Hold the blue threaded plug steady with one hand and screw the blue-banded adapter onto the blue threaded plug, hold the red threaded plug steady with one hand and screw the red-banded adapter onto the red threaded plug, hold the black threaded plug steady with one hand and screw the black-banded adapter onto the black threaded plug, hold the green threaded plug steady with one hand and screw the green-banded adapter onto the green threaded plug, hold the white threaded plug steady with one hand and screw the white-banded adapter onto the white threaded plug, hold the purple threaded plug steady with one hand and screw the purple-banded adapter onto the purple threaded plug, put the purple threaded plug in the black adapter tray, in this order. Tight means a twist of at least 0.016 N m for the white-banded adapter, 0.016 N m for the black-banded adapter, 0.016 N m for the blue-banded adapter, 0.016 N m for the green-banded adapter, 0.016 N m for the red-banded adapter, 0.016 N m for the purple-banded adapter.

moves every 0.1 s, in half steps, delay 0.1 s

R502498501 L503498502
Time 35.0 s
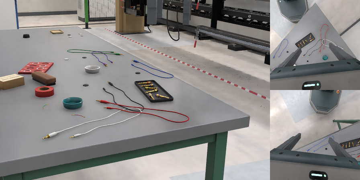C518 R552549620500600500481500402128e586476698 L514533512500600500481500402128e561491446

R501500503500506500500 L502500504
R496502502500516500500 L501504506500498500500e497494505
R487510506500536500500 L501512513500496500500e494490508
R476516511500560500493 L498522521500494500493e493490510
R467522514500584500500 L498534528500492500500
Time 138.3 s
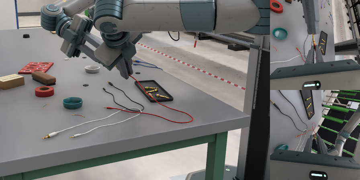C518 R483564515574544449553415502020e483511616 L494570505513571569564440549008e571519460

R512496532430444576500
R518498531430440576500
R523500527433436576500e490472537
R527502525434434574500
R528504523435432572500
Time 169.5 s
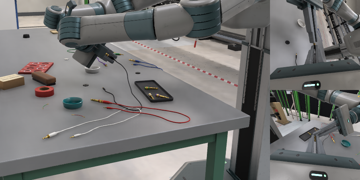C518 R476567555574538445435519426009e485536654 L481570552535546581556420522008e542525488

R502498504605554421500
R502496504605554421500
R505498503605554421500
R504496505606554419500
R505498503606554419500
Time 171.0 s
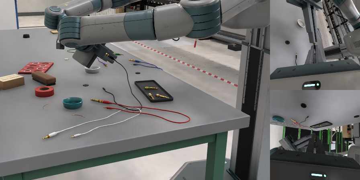C518 R476567555574538445566472570009e481524655 L481570552535546581556420522008e542526488

R503496502606554419500e500476481
R505496503605554421500
R504498505603554420500
R504498505603554420500
R502498504587544433500
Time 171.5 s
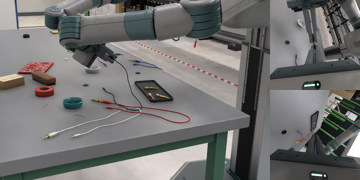C518 R476567555574537444543410496009e480519655 L481570552535546581556420522008e542525488

R502498504555526457500
hold
hold
hold
hold
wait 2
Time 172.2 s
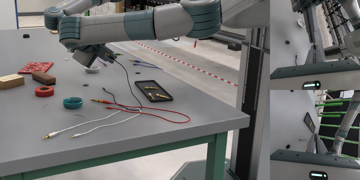C518 R476567555575537445524408470009e480517654 L481570552535546581556420522008e542525488

R504496505
hold
hold
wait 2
R504498505466482526505
R504498505431466553500
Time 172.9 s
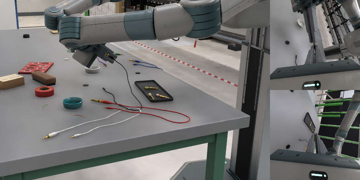C518 R476567555575537445524408470009e480517654 L481570552535546581556420522008e542525488

R504498505404452573500
R502496504397448580500
R502498504395446582500
R503496502394446581500
R503498502394446581500
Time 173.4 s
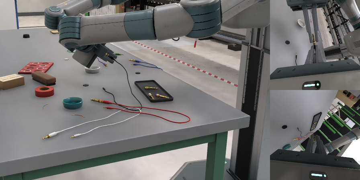C518 R476567555574538445564437544014e481522656 L481570552535546581556420522008e542525488

R503498502395446579500
R502498504394446581500
R502498504394446581500
R503498502394446581500
R503496502395446579500
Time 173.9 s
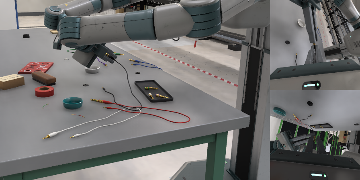C518 R476567555575538445547527584014e482527656 L481570552535546581556420522008e542525488

R503498502395446579500
R503496502394448581500
R505498503394446581500
R505498503394446581500
R502496504394446581500e505510489
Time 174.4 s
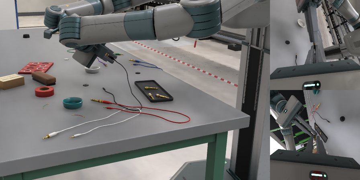C518 R476567555574538445484590540014e483531656 L481570552535546581556420522008e542525488

R502498501395446579500
R501498503395446579500
R503498502395446579500
R505498503394446581500
R505496503394446581500
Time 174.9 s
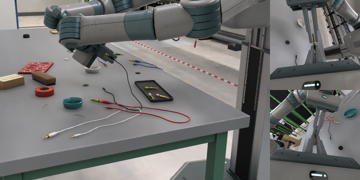C518 R476567555574538445436564457014e484534655 L481570552535546581556420522008e542526488

R502496504394446581500
R503496502394446581500
R503498502394446581500
R503498502400448575500
R502498504429462553500
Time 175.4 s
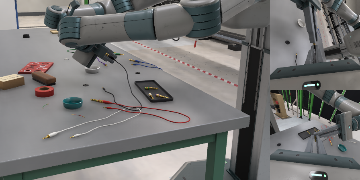C518 R476567555574538444451474417014e486538654 L481570552535546581556420522008e542526488

R502496504461480530500
hold
hold
hold
R503498502500500500495
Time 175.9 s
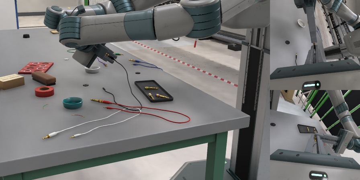C518 R476567555574538445469447422014e486539654 L481570552535546581556420522008e542526488

hold
hold
R502498504500500500497
hold
hold
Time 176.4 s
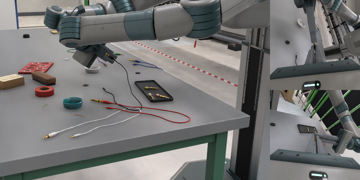C518 R476567555574537445468447422008e486538654 L481570552535546581556420522008e542526488

R503498502507502497500
R503498502534518474500
R503498502568534449500
R504498505592548429500
R504498505604552423500
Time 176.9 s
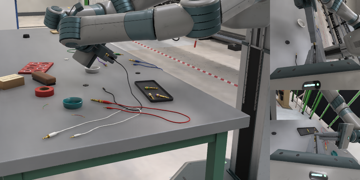C518 R476567555574537445448481417008e485537654 L481570552535546581556420522008e542526488

R504498505605554421500
R502498504606554419500
R502500504606554419500
R504498505606554419500
R504498505605554421500
